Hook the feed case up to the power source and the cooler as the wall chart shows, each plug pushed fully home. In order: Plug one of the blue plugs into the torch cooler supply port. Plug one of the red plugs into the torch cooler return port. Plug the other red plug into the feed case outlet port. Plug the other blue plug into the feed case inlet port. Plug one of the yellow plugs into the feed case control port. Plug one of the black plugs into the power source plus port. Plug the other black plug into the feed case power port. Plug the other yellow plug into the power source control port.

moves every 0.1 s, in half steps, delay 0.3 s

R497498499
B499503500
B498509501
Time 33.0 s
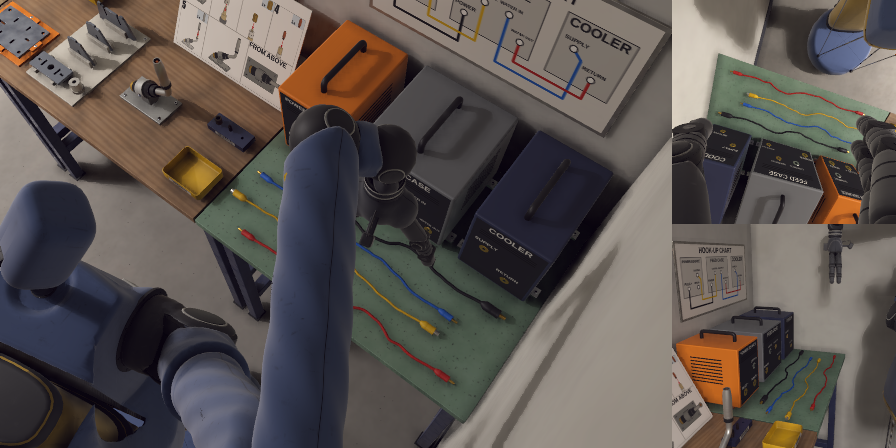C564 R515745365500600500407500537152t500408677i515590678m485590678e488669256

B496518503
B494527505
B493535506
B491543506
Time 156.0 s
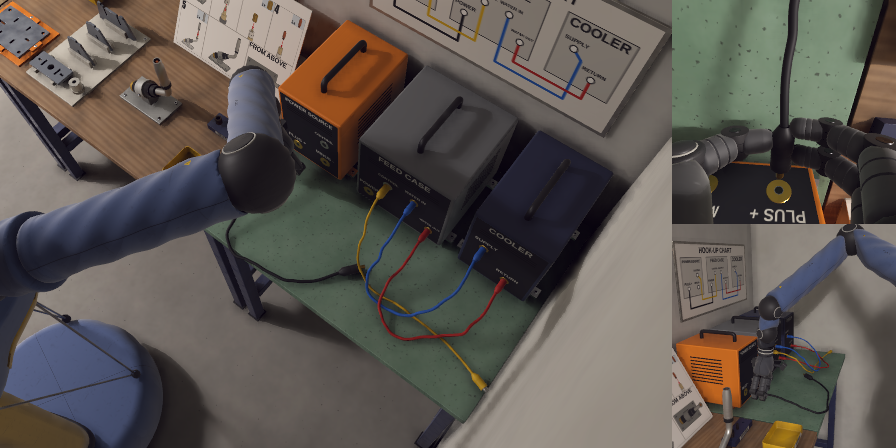C564 R459852468505600508418500557014t500479658i515514658m485518659e466704371

R502496506498502501500
R503496508
R504496507
R504496507
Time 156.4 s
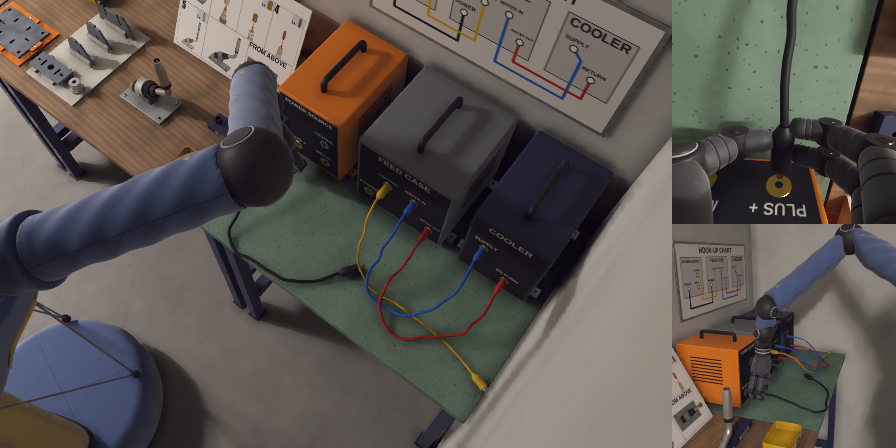C564 R460851470504600506418500558014t500479658i515514658m485518659e466704374

R504494507
R502496506
R502500506
R502500506
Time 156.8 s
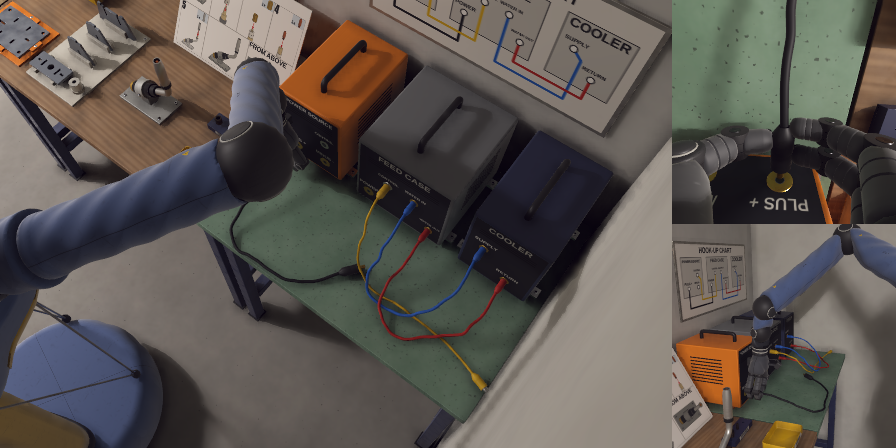C564 R461851472504600506419500558014t500479658i515514658m485518659e465703376

R502500506
R504498505
R504496505
R502496506
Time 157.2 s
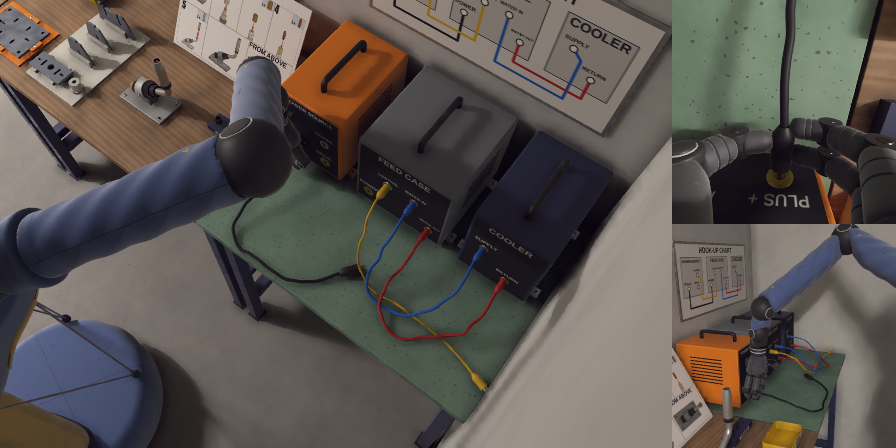C564 R462852474504600506419500558014t500479658i515514658m485518659e465703378

R501496504
hold
hold
R504496505
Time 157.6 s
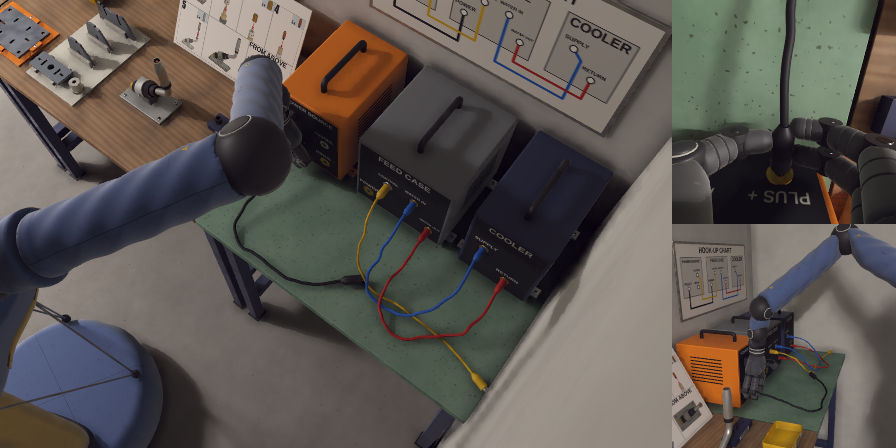C564 R463852475504600506419500558014t500479658i515514658m485518659e465704379

R505496509t500513494i500488493m500490496
R508498510t500514493m500489495
R508496512i500487492
R509496514
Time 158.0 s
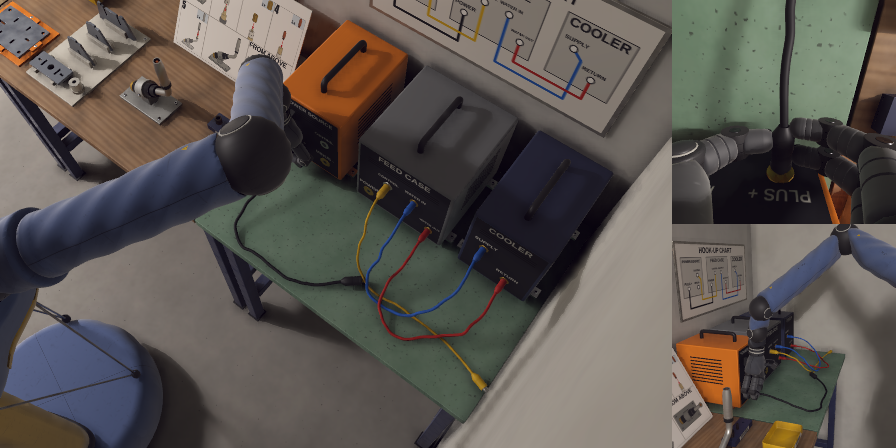C564 R463852475504600506419500558014t500479658i515514658m485518659e465704379

R511496515t500514492i500490495
R511496515
hold
R505494509
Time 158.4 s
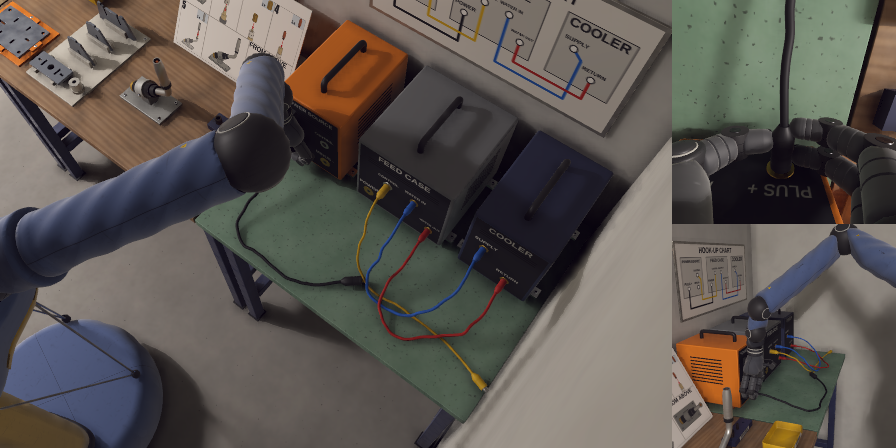C564 R464852477504600506419500558014t500479658i515514658m485518659e464704381

R504494505
hold
R504494505
hold
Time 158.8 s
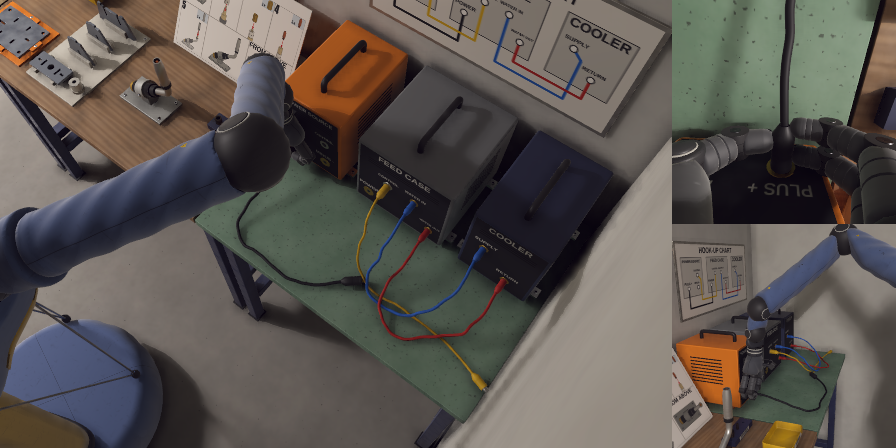C564 R465852477504600506419500558014t500479658i515515659m485518659e464704381

hold
R501494504t500507497i500494498m500494498
R498496501t500500499i500499500m500499500
Rt500499500i500501500m500501500
R500496500t500498500i500503500m500503500
Rt500497500i500504500m500504500
R497494497t500492501i500511500m500508500
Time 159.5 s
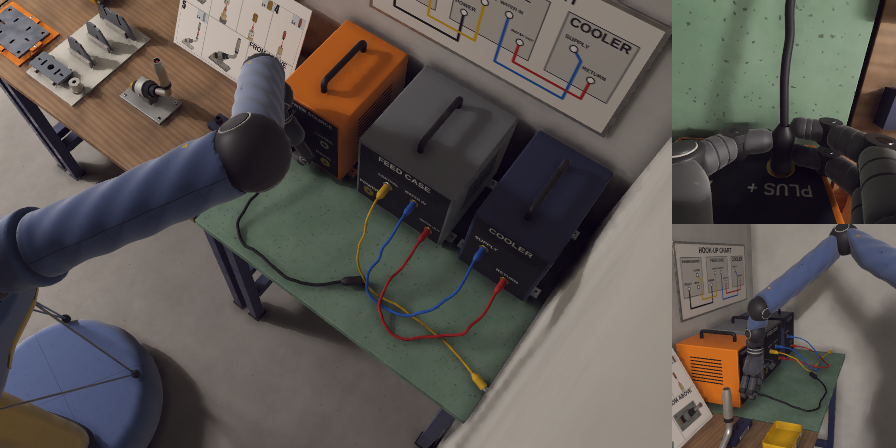C564 R465852477504600507419500558016t500478658i515515659m485518660e464704381

R485482480t500492500i500513500m500508500
R473470463t500496500i500509500
R470456455502504499500
R475448449500506500500m500501500
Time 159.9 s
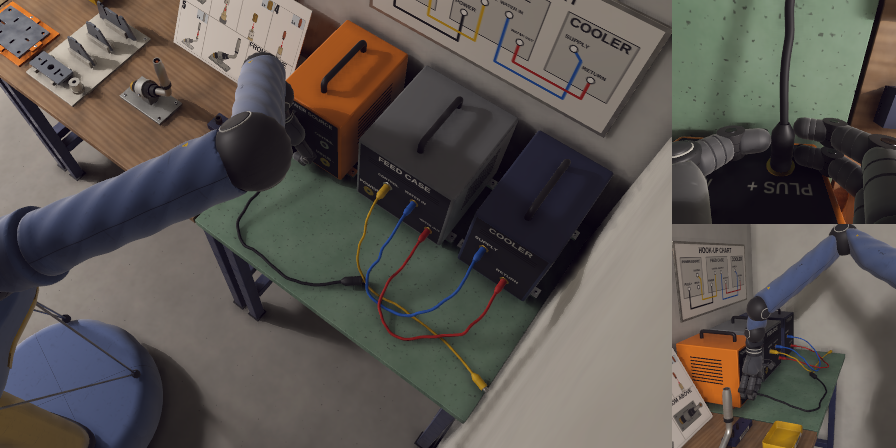C564 R465852477504600506419500558024t500474659i515520659m485522660e464704381

R482440445498510501500e513508424
R487432443498514501500e513512418
R498438442500518500500
R510448440497520499500
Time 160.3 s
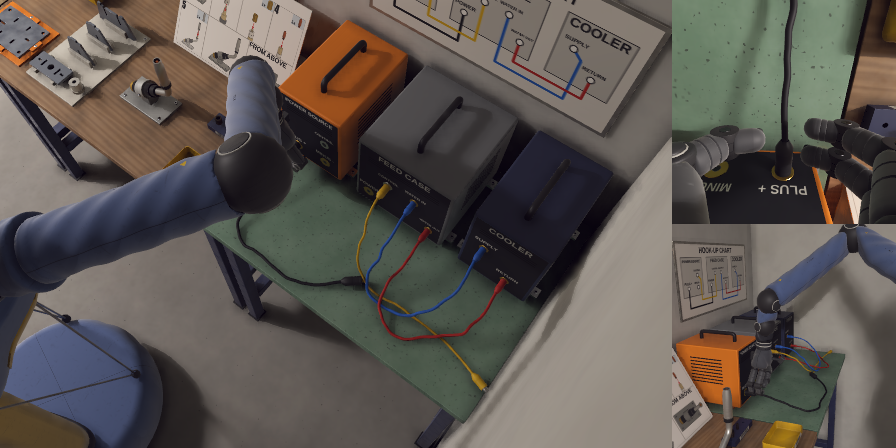C564 R460844468505600507420499560036t500470658i515529659m485528660e465701368

R515456438497522499500
R522468438497524499500
R531482435497528499500
R537492435497530499500e492498446
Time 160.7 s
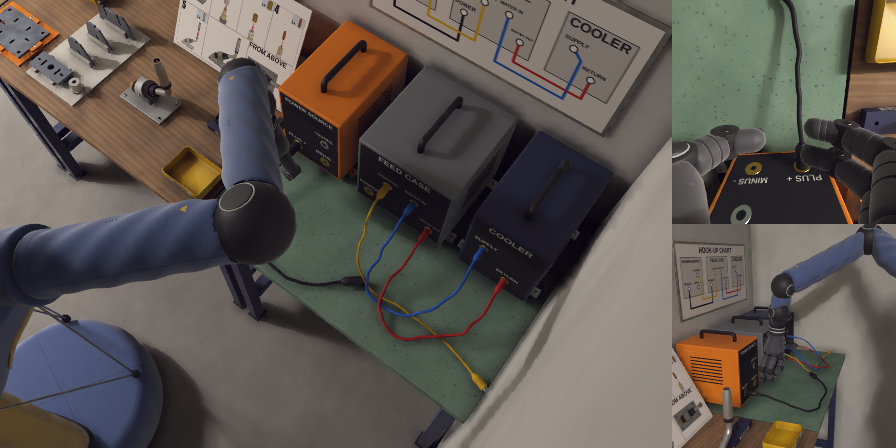C564 R460831455506600507428499570036t500470658i515529659m485528660e467704349

R546498428499532496500e469442458
R554498417499538496500e448400471
R560498408499542496500e449412466
R565500405499544496500e468458454
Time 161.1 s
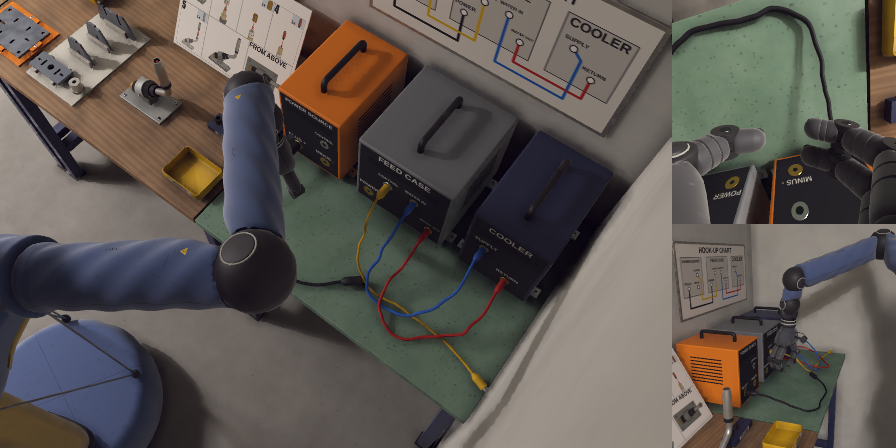C564 R466827441507600506444499583036t500470658i515529659m485528660e467707333

R567504402501544497500e481492443
R567506404501544497500
R563508405499544496500
R560514408499542496500
